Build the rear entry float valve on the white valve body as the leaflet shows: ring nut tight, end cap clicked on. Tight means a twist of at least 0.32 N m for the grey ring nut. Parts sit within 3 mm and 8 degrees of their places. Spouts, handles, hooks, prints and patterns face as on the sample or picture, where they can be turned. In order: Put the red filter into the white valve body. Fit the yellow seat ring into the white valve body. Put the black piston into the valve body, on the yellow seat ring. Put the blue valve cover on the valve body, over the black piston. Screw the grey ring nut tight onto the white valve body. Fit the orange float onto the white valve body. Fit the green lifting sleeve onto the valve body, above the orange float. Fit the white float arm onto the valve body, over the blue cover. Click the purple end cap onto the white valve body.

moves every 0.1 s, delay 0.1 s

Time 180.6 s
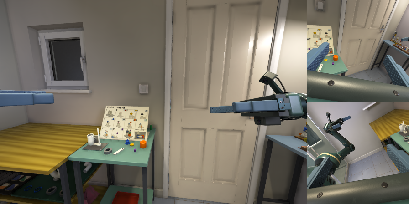C509 R549515319401507510512528595110e613572269 L440506317564507577577500436110e387575284 E517509

hold
R500498500 L500498500
R500494500e500494500 L500494500e500494500
R500488500e500487500 L500488500e501488500
R500482500e500482500 L500482500e501482500
R500477500e500478501 L500477500e499477500
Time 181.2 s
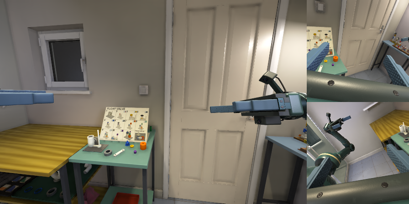C509 R549515319401507510512528595110e613573270 L440506317563507577577500436110e387576284 E517509

R500474500e500476502 L500474500e497473498
R500477500e500478501 L500477500e498477498
R500480500e500480500 L500480500e500480500
R500481500e500481500 L500481500e501481501
R500482500e500482499 L500482500e501482501
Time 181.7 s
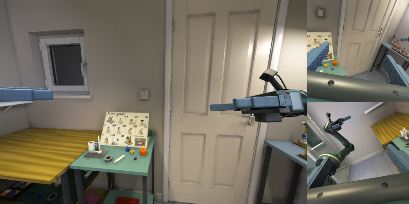C509 R549513319401507510512528595110e613571270 L440504317563508577577500436110e386574284 E517509

R500481500e500481499 L500481500e501482500
R500479500e500479500 L500479500e500479500
R500479500e500479500 L500479500e500479500
R500479500e500479500 L500479500e500479500
R500480500e500480500 L500480500e500480500
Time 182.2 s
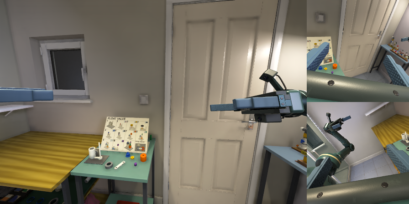C509 R549513319401507510512528595110e613572270 L440505317563508577577500436110e386574284 E517509

R500481500e500481500 L500481500e500481500
R500481500e500481500 L500481500e500481500
R500482500e500481499 L500482500e501482501
R500486500e501484498 L500486500e503486502
R500492500e501490498 L500492500e503492502
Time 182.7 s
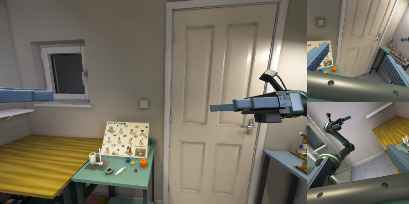C509 R549514319401507510512527595110e613572270 L440505317563507577577500436110e386574284 E517509

L500497500
hold
hold
hold
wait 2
B503503503
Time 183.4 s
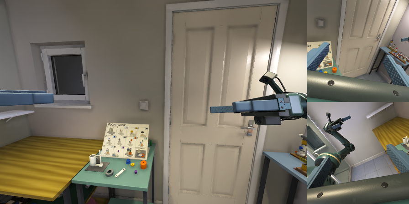C509 R549515319401507510512528595110e614571269 L440506316564507577577500436110e387575284 E517509

B508507507
B513511510
B517515514
B520519517
B524523520
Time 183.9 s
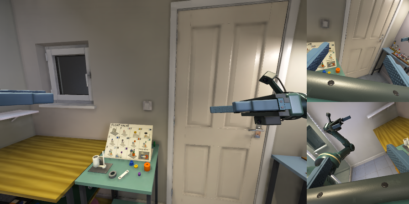C509 R549515319401507510512528595110e613571269 L440506316563507577577500436110e387575284 E517509

B527526524
B530529527
B533531528
B535533530
B537535532
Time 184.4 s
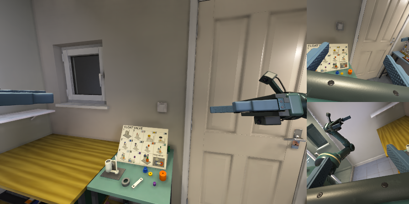C509 R549515319401507510512527595110e613571270 L440506316563507577577500436110e387575284 E517509

B538537534
B539538535
B540539535
B540539534
B540538534
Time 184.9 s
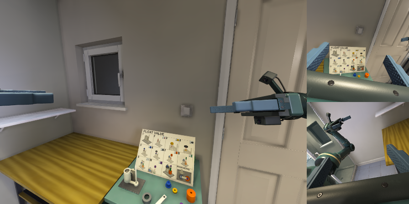C509 R549515319401507510512528595110e613571269 L440506316563507577577500436110e387575284 E517509

B539537534
B537536533
B535534531
B534532529
B531529527
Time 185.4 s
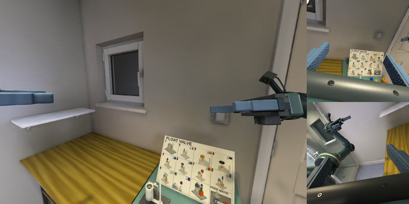C509 R549515319401507510512528595110e614571269 L440506316563508577577500436110e387575284 E517509

B528527524
B525523521
B521520518
B517516515
B513512512
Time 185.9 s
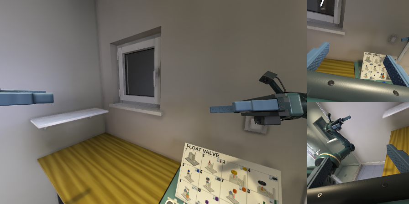C509 R549515319401507510512528595110e614571269 L440506316564508577577500436110e387575284 E517509

B509508508
B505505504
hold
hold
hold
